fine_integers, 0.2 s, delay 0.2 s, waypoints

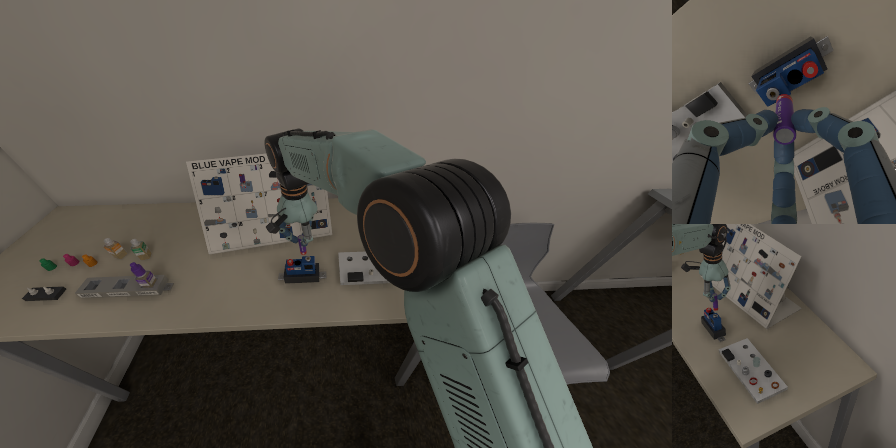R 517 280 1013, 0 -1 -100, 87 50 -1, 13, tips 0 -14 147, 13 8 147, -12 7 146. Camera 56 207 1498, 73 -3 -69, -4 -100 0
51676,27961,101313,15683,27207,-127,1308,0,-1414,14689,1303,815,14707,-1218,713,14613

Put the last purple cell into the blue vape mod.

51152,29783,99713,15596,27325,-111,103,0,-587,14267,195,14,14099,-384,213,14189
